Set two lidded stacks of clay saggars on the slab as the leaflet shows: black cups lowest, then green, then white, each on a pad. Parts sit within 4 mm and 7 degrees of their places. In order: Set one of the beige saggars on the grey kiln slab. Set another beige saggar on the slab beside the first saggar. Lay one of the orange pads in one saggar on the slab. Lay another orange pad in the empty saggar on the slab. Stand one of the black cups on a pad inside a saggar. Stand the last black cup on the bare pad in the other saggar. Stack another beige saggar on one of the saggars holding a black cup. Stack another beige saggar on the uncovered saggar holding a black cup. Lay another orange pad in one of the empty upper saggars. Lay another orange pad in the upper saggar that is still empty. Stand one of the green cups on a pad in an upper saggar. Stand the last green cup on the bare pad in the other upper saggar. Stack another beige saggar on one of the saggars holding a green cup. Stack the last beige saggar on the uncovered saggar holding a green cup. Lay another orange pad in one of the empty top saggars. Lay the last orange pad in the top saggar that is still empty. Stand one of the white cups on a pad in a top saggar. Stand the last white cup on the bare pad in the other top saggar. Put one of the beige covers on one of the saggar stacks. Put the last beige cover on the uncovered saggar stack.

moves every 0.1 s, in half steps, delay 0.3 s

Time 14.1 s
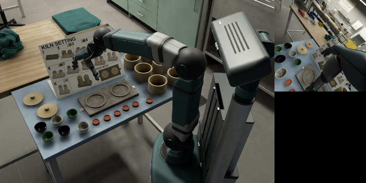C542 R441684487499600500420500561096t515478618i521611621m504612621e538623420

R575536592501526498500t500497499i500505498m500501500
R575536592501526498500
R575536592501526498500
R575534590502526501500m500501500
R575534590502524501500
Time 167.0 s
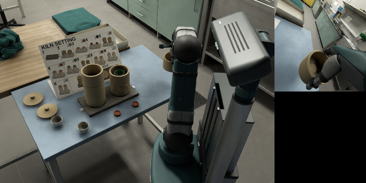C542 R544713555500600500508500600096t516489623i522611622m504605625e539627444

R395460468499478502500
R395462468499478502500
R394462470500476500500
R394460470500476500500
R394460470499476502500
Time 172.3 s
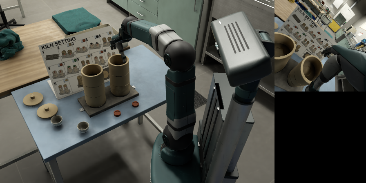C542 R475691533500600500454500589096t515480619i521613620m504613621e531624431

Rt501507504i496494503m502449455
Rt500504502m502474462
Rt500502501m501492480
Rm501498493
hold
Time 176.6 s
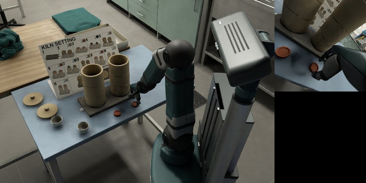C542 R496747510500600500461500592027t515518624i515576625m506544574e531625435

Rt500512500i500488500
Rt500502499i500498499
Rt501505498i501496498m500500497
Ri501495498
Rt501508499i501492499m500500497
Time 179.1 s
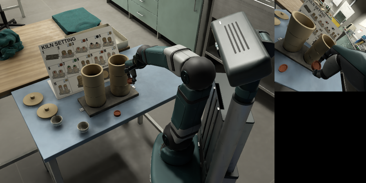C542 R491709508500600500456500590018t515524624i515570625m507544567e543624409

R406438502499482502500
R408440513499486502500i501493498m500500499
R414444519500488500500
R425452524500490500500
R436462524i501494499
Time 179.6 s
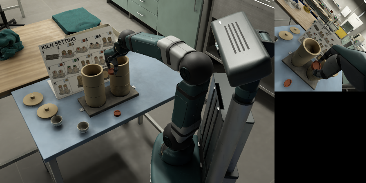C542 R466691505501600500438500579018t515524624i515569626m507545566e541624416

R444480523499496502500t500505499i500495499
R454500519501496502500t500504499i500496499m500500501
R470526513m500499502
R483544508500498500500
R493548504m500500502
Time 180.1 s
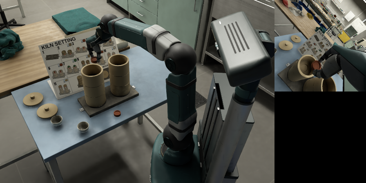C542 R448680511501600500432501574018t515524624i515569625m507545565e530624428

R496544501
R501530498
R501518498
hold
hold
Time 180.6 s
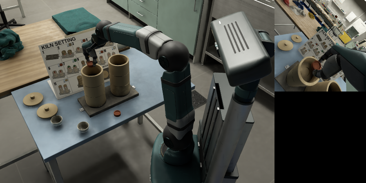C542 R444689513501600500431501572018t515524624i515569625m507544567e526625431

hold
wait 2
R500508500
R500518500
R500536500
R500548500
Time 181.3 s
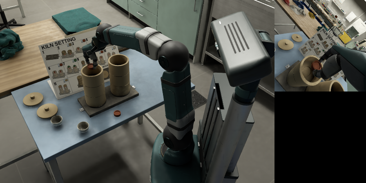C542 R444691513500600500431500572018t515524624i515569625m507544567e526625432

R502552501
R500546500
R500536500
R500530500
R500522500
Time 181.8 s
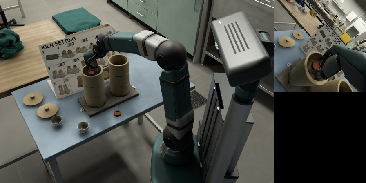C542 R444702513500600500431501573018t515524624i515569625m507544567e525625433

R500516500t500504500i501497500
R500508500t500501500i500499500
R500504500t500499500i500501500
hold
hold
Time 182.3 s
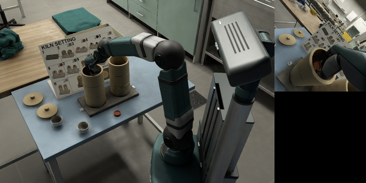C542 R444708513500600500431500572018t515524624i515570625m507544567e523626435

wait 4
R499498502
R499494502
R500490500
R500484500
R500480500
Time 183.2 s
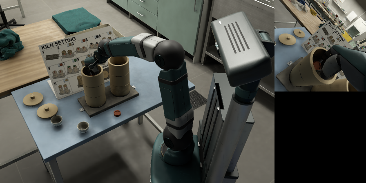C542 R444709513500600500431500573019t515523624i515570625m507544568e523626435

R500476500m500500502
R500460500m500499503
R501442498t500495500i500505500m500499505
R505434495
R515436490
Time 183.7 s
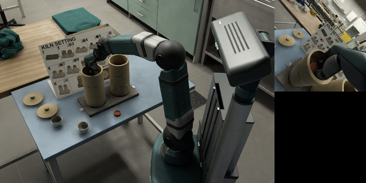C542 R444704513500600500431500573019t515523624i515571625m507544568e524625434

R533452476500502500500m500500502
R550468459
R566490445500502500500
R572512440500504500500
R566536445
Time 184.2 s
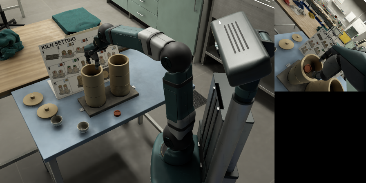C542 R447690511500600500431500573026t515518624i515575625m507543573e529624428

R555556455
R546580469498504499500
R537596479498504499500
R530606487500504500500
R525606492
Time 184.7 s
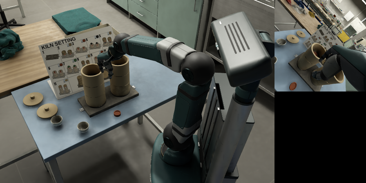C542 R463695497500600501433499574026t515518624i515576625m507543574e543624413

R520602495500504500500
R515596498
R512586501
R508572500
R504558499
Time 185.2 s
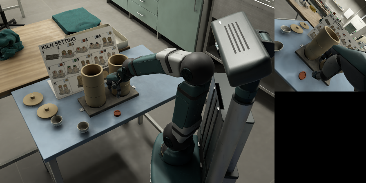C542 R471721493499600500436499577026t515518624i515576625m507543574e541624415

R502544501500500500500
R502530501
R500518500
R500508500
hold
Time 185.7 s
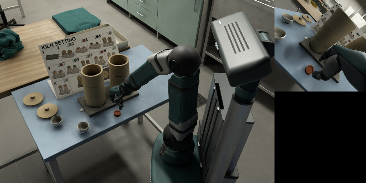C542 R472739493500600500437500577026t515518624i515576625m507543574e533624425

hold
hold
hold
R500506500
R500514500498500499500
R500526500
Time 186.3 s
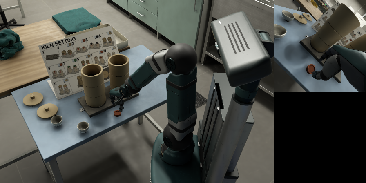C542 R473741493500600500437500577026t515518624i515576625m507543574e532624427

R499534502
R500534500
R500528500
R500520500
R500514500t500507500i500495500
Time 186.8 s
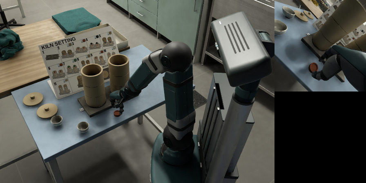C542 R473746493500600500437500577026t515518624i515576625m507543574e528624431

R500508500t500513500i500489500
Ri500488500
Rt501501500i501499500
Rt501503499i501496499m500500498
Rt501505498m500500497
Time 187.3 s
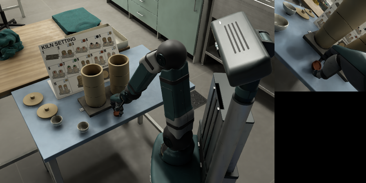C542 R473751493500600500437500577017t515524625i515571626m507543574e525625435

Rt501509498i501492498
Rm500500497
Rm500500497
Rm500500497
R500498500m500500497
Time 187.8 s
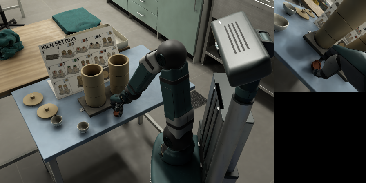C542 R473751493500600500437500577016t515525624i515570625m507543571e525625435

R500494500
R500486500m500500497
R500478500
R500460500
R499440502m500501499
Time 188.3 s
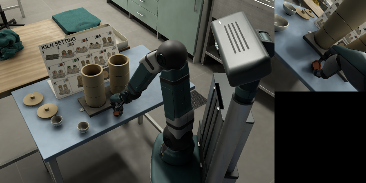C542 R473750493500600500437500577016t515525624i515570625m507543567e525625434

R500418500
R502404501
R501394502
R501392504500502500500
R500394516500504500500
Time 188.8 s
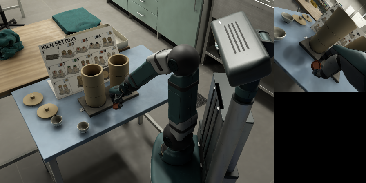C542 R473735493500600500437500577017t515525624i515570625m507544565e533623425

R502398532500506500500
R501406552500510500500
R504414565500512500500
R504418571500512500500
R505420574500510500500
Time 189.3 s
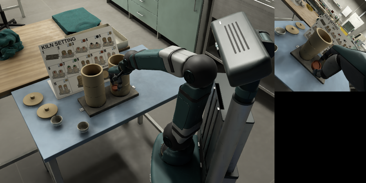C542 R473711497500600500439500579017t515525624i515570625m507544565e544624412

R505420574500510500500
R505422574500510500500
R505426567500510500500
R506434562500508500500
R505444553502506501500
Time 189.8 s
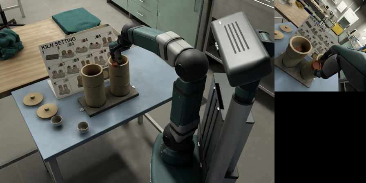C542 R473687516500600500448500585017t515525624i515570625m507544565e539623418

R504458547502506501500
R504478540
R503500534500504500500
R504528524
R503552513
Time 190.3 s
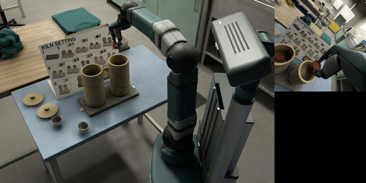C542 R474673529500600500453500588017t515525624i515570625m507544565e533624427

R501564504
R499566502
R500556500
R500544500
R500530500
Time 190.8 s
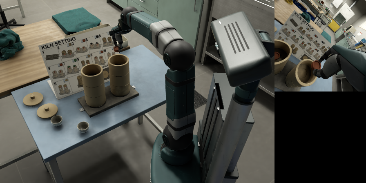C542 R474681534500600500455500589017t515525624i515570625m507544565e531624432

R500518500500500500500
R500508500
hold
hold
hold
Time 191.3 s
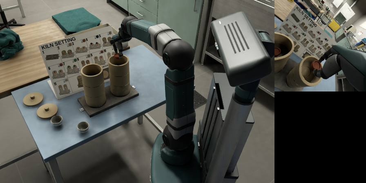C542 R474691535500600500455500589017t515525624i515570625m507544565e531624433

hold
R502506499
R505518497
R503534497
R501546498
R500552500
R500548500
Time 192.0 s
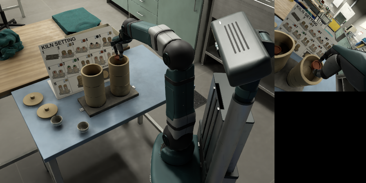C542 R475694534500600500455500589017t515525624i515570625m507544565e531624433

R500538500
R501530498
R500520500
R500514500t500506499i501495499
R500508500t500502500i500498500
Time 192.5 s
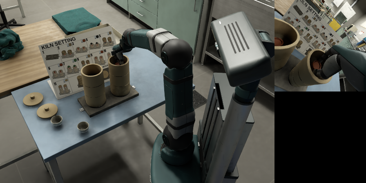C542 R475706534500600500455500589017t515525624i515570625m507544565e529625435

R502504499t500499500i500501500
R502502501t500499500
R500502500t500499500
hold
hold
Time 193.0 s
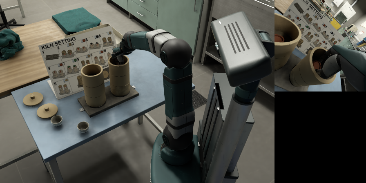C542 R475708534500600500455500589018t515525625i515571625m507544565e529625436

hold
Ri500501500
R500500500
R500496500t500499499
R500490500
R500484500i500501499
R500478500t500498500
R500474500
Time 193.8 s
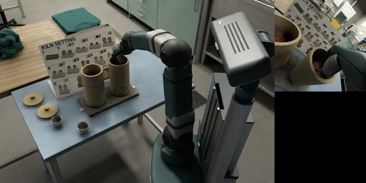C542 R475708534500600499455501589018t515525624i515571625m507544565e529625436

R500460500t500498500i500502500m499499510
R500442500t500501500i500500501m499500506
R497428497t500497500i500503501m500500506
R488424491500496500500t500490501i500509501m500500502
R472438480500492500500t500484500i500514500m500500502
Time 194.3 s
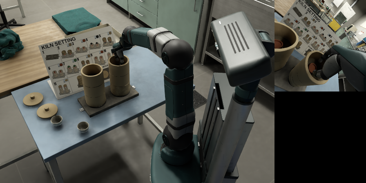C542 R475700534500600500455500589020t515522624i515572625m506543569e530625434

R457460468500488500500t500486500m500500503
R438486453500484500500m500500502
R423504440500478500500
R414516434500476500500
R411518431500476500500
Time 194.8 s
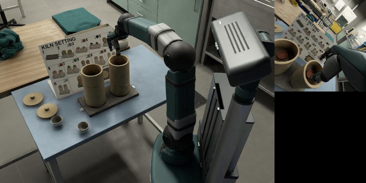C542 R469685529500600500449500586041t515508624i515586625m506543574e531624430

R409518428499476502500
R407518428500476500500
R407518428498476499500
R407518428498476499500
R407518428499476502500
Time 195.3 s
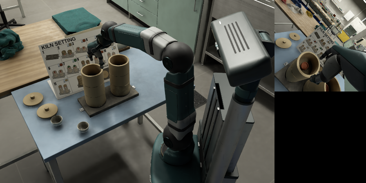C542 R447689512500600500432500573044t515506624i515587625m506543574e529624429

R407516428499478502500
R407518428499478502500
R407518428499478502500
R411518429499478502500
R415520430500480500500
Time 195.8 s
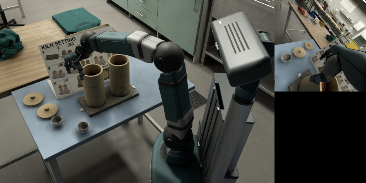C542 R425694495501600500418501557044t515506624i515587625m506543574e522625431

R425534439500484500500
R439550451499488502500
R461574467499492502500
R480592482
R492598492
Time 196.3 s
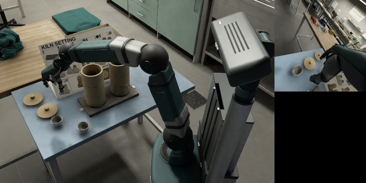C542 R405699480501600500410501543044t515506624i515587625m506543574e511628433

R497594497
R501584498
R500572500
R500558500
R500544500
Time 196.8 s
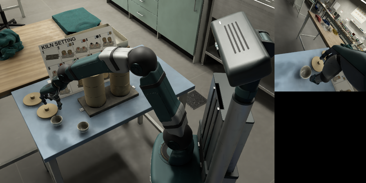C542 R400723476500600500408500540044t515506624i515587625m506543574e502632436

R500528500
R500518500
hold
hold
hold
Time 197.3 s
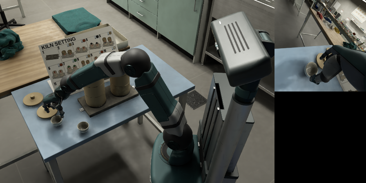C542 R400736476500600500408500540044t515506624i515587625m506543574e496636438

hold
R500500500
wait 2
R500510500
R500520500
R500532500
R500538500
R500532500
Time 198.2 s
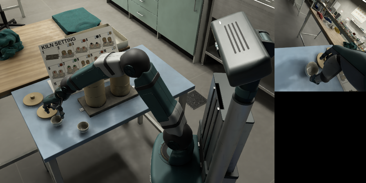C542 R400737476500600500408500540044t515506624i515587625m506543574e496636438

R500520500t500507500i500494500
R500510500t500513500i500488500
R500506500i500488500
Rt500510500i500488500
Rt500499500i500498500
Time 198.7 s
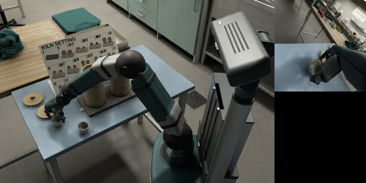C542 R400744476500600500408500540044t515506624i515587625m506543574e492638440

Rt501504499i501493499m500500498
Rt501510499i501489498m500500497
Rt501513498i501488498
Rt501515498i501487498m500500497
Rt501515498m500500497
R500496500i502486498m500500497
R500492500m500500497
R500484500
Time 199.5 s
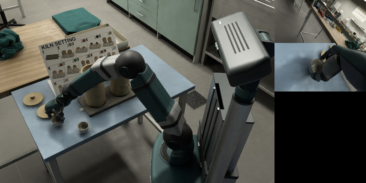C542 R400745476500600500408500540030t515515624i515576625m506543571e492639440

R500476500m500500497
R500456500
R500436500m500500497
R500412500
R500396500
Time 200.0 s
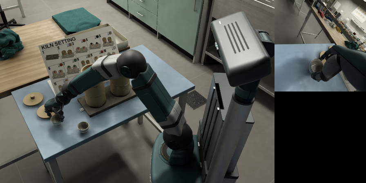C542 R400742476500600500408500540030t515515624i515576625m506543567e493638439

R500386500m500501498
R502384501
R508388508500502500500
R520396518500504500500
R540410535500510500500
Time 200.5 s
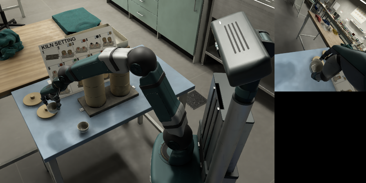C542 R400719476500600500408500540030t515515624i515576625m506544564e502632435

R561426551500514500500
R572440563500518500500
R577448568501520498500
R581452571501520498500
R581452571501520498500
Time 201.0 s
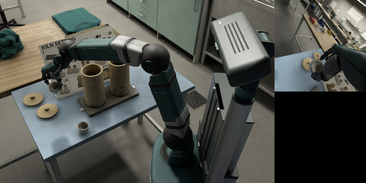C542 R408694482499600500411499546030t515515624i516576625m506544563e513628433

R579452570501520498500
R575454567500520500500
R571462562500520500500
R562474556500516500500
R550498546501512498500
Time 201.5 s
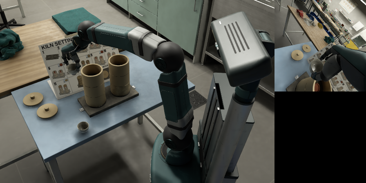C542 R427681499500600500421500561030t515515624i516576625m506544563e523625431

R538520535501510498500
R525534523500506500500
R513538512500504500500
R505532505
R503520503
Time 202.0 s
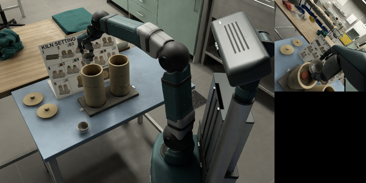C542 R440677511500600500429500570030t515515624i516576625m506544563e527625431

R502510501
hold
hold
hold
hold
